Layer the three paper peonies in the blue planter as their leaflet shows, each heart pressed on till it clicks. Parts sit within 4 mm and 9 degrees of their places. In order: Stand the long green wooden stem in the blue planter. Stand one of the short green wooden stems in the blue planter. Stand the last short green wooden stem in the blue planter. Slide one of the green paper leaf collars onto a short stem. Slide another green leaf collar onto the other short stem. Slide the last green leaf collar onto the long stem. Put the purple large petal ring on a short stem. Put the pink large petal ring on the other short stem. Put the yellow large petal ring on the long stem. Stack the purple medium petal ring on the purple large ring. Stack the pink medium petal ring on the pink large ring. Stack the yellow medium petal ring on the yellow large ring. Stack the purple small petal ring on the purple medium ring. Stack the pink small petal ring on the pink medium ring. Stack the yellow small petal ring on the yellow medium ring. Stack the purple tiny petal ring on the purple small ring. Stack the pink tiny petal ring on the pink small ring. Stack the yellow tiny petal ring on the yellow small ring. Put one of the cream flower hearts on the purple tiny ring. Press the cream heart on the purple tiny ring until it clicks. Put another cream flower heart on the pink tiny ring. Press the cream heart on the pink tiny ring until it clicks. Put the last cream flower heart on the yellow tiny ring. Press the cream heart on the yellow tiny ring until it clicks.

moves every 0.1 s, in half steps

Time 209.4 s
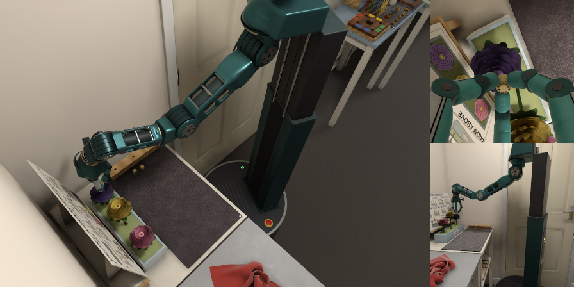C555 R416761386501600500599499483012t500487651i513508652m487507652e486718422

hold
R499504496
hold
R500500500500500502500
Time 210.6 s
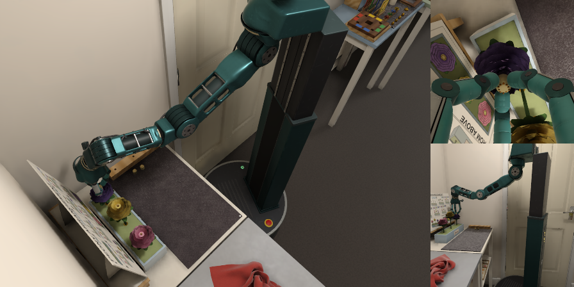C555 R415764385500600500599500483012t500487651i513508652m487507652e485717421

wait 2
Rt500503499i495497498m505497498
Rt500499500i499500500m501500500
Ri501500500m499500500
Rt500499500i501501500m499501500
Rt500498499i502501499m498501499
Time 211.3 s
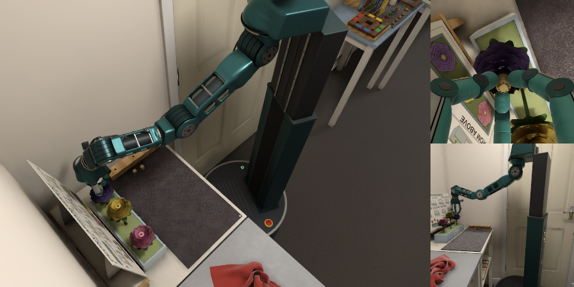C555 R415764385500600500599500483015t500485652i515508652m486508652e485717421

Rt500498500
hold
Rt500498501i500500501
R502492500i500500501m499501501
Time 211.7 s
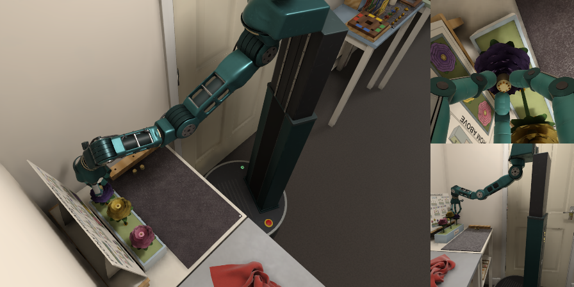C555 R415764385500600500599500483019t500483652i516509652m485509651e485717421

R502478498t500498501i500500501
R500476498502500500500
R500486498i501500500
Rt500499500
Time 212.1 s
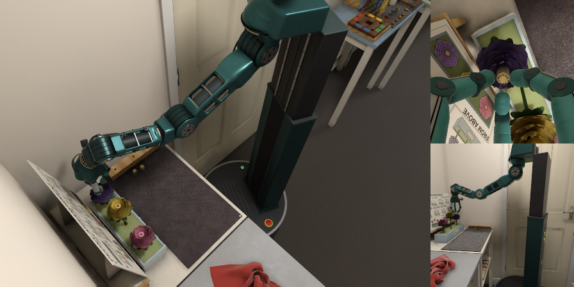C555 R415760385499600500599501483021t500482653i516509652m483510652e485716420

R500500500
hold
Rt500505500i496498500m504498500
hold
Rt500505500i496498500m504497500
